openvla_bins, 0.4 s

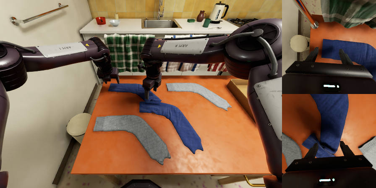R 59 -5 645, 0 70 72, 62 -56 55, 74. L -188 -80 718, 0 40 91, 100 1 0, 70. Base. Head 0 46. Camera 1359, 0 -69 -72

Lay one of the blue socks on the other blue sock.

125 130 144 129 128 128 105 131 139 137 128 128 128 116 128 128 128 128 128
